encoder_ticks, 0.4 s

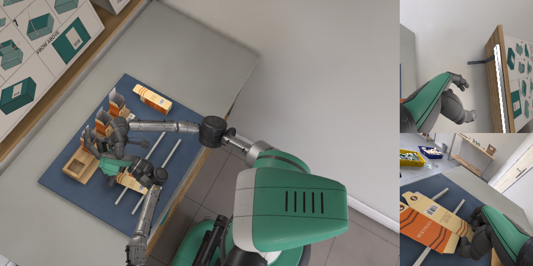R joints 75 19 -58 60 96 -83 -57, 562 -33 876, -15 2 -99, -4 100 3, 20, tips 17 23 106, 17 71 108, 6 44 72, -10 40 64, -22 39 58. L joints 128 24 -112 110 5 -78 -128, 603 -20 1258, 67 -56 49, -72 -63 27, 56, tips 15 -11 125, 24 -82 126, 6 -82 125, -10 -40 66, -21 -39 59. Torso joints 222. Base. Camera 274 420 2336, 6 -47 -88, -90 -41 16
2898,2269,1386,2733,3139,1099,1401,20,17,23,106,17,71,108,6,44,72,-10,40,64,-22,39,58,3505,2326,769,3300,2106,1160,594,56,15,-11,125,24,-82,126,6,-82,125,-10,-40,66,-21,-39,59,222,0,0,2048

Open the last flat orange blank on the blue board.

2908,2271,1391,2739,3141,1088,1413,19,17,23,105,17,69,108,6,44,72,-10,40,64,-21,39,59,3505,2326,769,3300,2107,1160,593,56,15,-11,125,24,-83,125,6,-82,125,-10,-40,66,-21,-39,59,222,0,0,2048
